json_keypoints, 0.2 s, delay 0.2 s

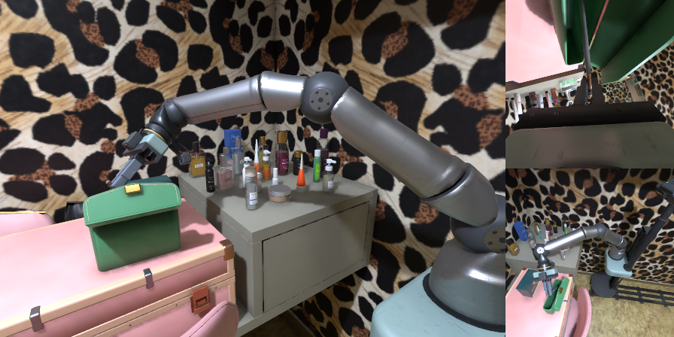R 507 553 1144, -33 73 -60, -94 -22 25, 7. Base. Camera -104 602 1335, 81 -51 -29, -54 -84 -2
{"arm": {"points": [547.2, 465.2, 1215.8, 520.4, 556.0, 1140.8, 494.5, 550.0, 1147.8]}, "base": [0.0, 0.0, 0.000]}

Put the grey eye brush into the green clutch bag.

{"arm": {"points": [546.5, 439.9, 1161.8, 514.5, 534.8, 1094.9, 495.7, 529.8, 1099.7]}}
